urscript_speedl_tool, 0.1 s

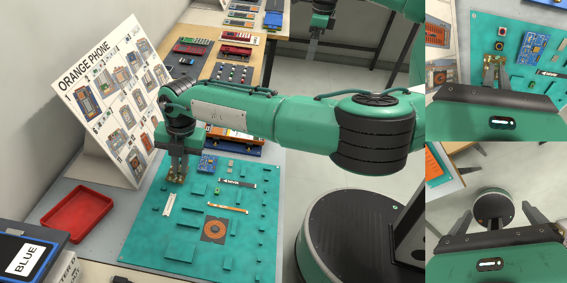R 353 447 1028, 0 100 0, 34 0 94, 110. L -49 580 584, -1 100 0, 98 1 -19, 10. Base. Camera 1406, 4 64 77, 100 -6 0

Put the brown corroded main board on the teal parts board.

speedl(in_tool([0.000, 0.000, 0.000, 0.00, 0.00, 0.00]), a=5) # right
rq_move(0) # right
speedl(in_tool([-0.002, 0.005, 0.023, 0.00, 0.00, 0.00]), a=5) # left
rq_move(255) # left
set_base([0.000, 0.000, 0.00])
